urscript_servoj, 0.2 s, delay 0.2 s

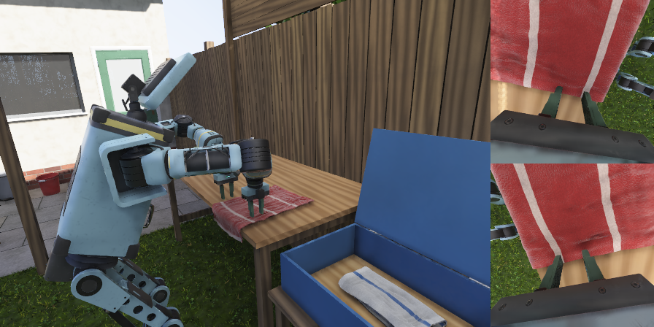R joints 119 32 -114 99 90 -68 -27, 498 -154 242, 0 0 -100, 100 6 0, 38. L joints 121 22 -116 99 93 -66 -13, 477 88 243, -1 0 -100, -100 -3 1, 38. Torso joints 420. Base. Camera -44 -1091 776, 45 85 -28, 87 -49 -6
servoj([2.0842, 0.5535, -1.9849, 1.7266, 1.5783, -1.1900, -0.4688]) # right
rq_move(167) # right
servoj([2.1188, 0.3867, -2.0233, 1.7294, 1.6168, -1.1489, -0.2277]) # left
rq_move(168) # left
set_torso([0.420])
set_base([0.000, 0.000, 0.0000])

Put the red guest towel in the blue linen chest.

servoj([2.0579, 0.5467, -1.9911, 1.7131, 1.5566, -1.1726, -0.4653]) # right
servoj([2.0927, 0.3816, -2.0316, 1.7171, 1.5936, -1.1336, -0.2253]) # left
set_base([0.000, 0.000, -0.0001])
